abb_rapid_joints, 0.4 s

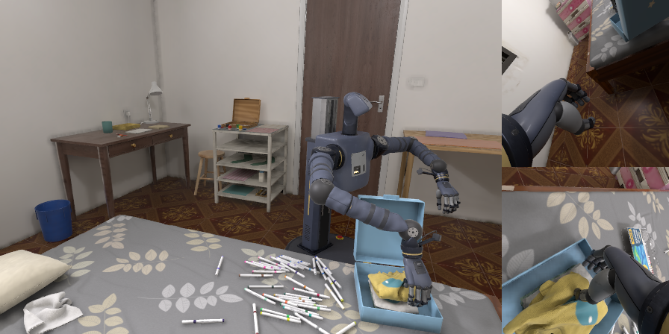R joints 81 54 -99 85 68 -64 66, 581 -345 88, -28 14 -95, 85 -43 -31, 51, tips 15 14 124, 21 80 125, 4 80 125, -13 80 121, -27 83 110. L joints 49 85 -62 128 77 -39 4, 431 271 177, 6 -6 -100, -77 64 -9, 34, tips 15 -23 124, 21 -71 125, 4 -72 125, -13 -72 122, -28 -74 109. Torso joints 370. Base. Camera 932 -1333 791, -75 60 -28, 62 78 0
T_ROB_R: MoveAbsJ [80.9,53.8,-99.5,84.6,68.0,-63.9,65.7], vmax, fine, tool0;
T_ROB_R: g_MoveTo 50.8;
T_ROB_R: Set_thumb [14.9,14.0,124.4];
T_ROB_R: Set_index [21.4,79.8,125.4];
T_ROB_R: Set_middle [4.1,79.7,125.2];
T_ROB_R: Set_ring [-12.8,80.5,121.4];
T_ROB_R: Set_little [-27.3,82.8,109.6];
T_ROB_L: MoveAbsJ [48.5,85.4,-62.2,127.8,76.8,-39.3,4.2], vmax, fine, tool0;
T_ROB_L: g_MoveTo 33.6;
T_ROB_L: Set_thumb [14.8,-22.8,124.4];
T_ROB_L: Set_index [21.5,-71.2,125.0];
T_ROB_L: Set_middle [4.1,-71.7,125.4];
T_ROB_L: Set_ring [-12.8,-72.1,121.6];
T_ROB_L: Set_little [-27.8,-74.0,109.0];
Set_torso [370.3];
Set_base [0.0,0.0,0.0];

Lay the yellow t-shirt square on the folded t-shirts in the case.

T_ROB_R: MoveAbsJ [79.8,53.8,-99.7,85.1,67.0,-63.1,66.8], vmax, fine, tool0;
T_ROB_R: g_MoveTo 50.7;
T_ROB_R: Set_thumb [15.5,14.0,124.4];
T_ROB_R: Set_index [21.4,80.0,125.4];
T_ROB_R: Set_middle [4.1,79.9,125.2];
T_ROB_R: Set_ring [-12.7,80.7,121.4];
T_ROB_R: Set_little [-27.2,82.8,109.6];
T_ROB_L: g_MoveTo 33.3;
T_ROB_L: Set_thumb [15.0,-23.4,124.4];
T_ROB_L: Set_middle [4.2,-71.5,124.7];
T_ROB_L: Set_little [-27.8,-74.1,109.0];
Set_base [0.1,0.0,0.0];
